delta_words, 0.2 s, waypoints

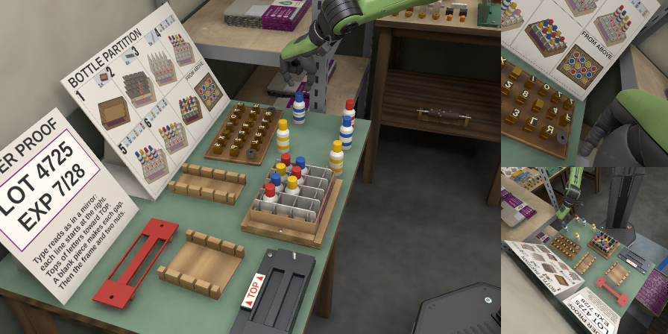R 86 571 1032, 9 99 14, -85 1 53, 15, tips 15 25 124, 15 68 125, 6 43 74, -10 40 65. Base. Camera 688, -3 62 78, 100 5 0

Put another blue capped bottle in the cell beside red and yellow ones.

R up 1 away 12 cw 2 open 1t500500500i500500500m500500500r500500499 B500500500
